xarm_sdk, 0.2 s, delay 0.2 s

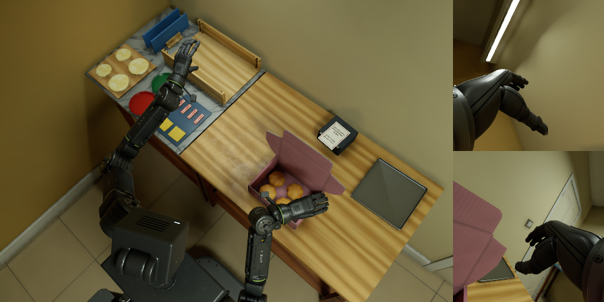R 527 -136 275, 69 -25 -68, 53 -47 71, 44, tips 13 11 105, 17 68 105, 3 68 106, -11 68 102, -23 70 92. L 641 494 402, 88 24 -41, -38 -16 -91, 81, tips 13 10 103, 18 -89 104, 3 -90 105, -11 -90 102, -24 -88 86. Base. Camera 122 -218 1382, 28 34 -90, 67 -74 -7
right.set_servo_cartesian([527.3, -135.9, 274.8, 134.0, -11.1, 59.5])
right.set_gripper_position(464)
right.move_thumb(12.8, 11.1, 104.5)
right.move_index(17.5, 67.7, 105.3)
right.move_middle(3.3, 67.6, 105.6)
right.move_ring(-10.7, 68.4, 102.0)
right.move_little(-23.4, 70.0, 91.6)
left.set_servo_cartesian([641.2, 494.3, 402.4, -114.2, -3.1, -73.5])
left.set_gripper_position(850)
left.move_thumb(12.7, 10.3, 103.3)
left.move_index(17.7, -89.0, 104.3)
left.move_middle(3.3, -89.5, 105.2)
left.move_ring(-10.5, -90.1, 102.1)
left.move_little(-23.6, -87.9, 85.7)
base.move(0.0, 0.0, 0.0)

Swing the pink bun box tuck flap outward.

right.set_servo_cartesian([582.5, -53.5, 323.6, 132.9, -4.9, 77.1])
right.set_gripper_position(460)
right.move_thumb(12.8, 11.3, 103.8)
right.move_index(17.4, 68.2, 105.3)
right.move_middle(3.3, 67.2, 105.5)
right.move_ring(-10.8, 68.2, 102.0)
left.set_servo_cartesian([641.2, 494.6, 402.2, -114.2, -3.1, -73.5])
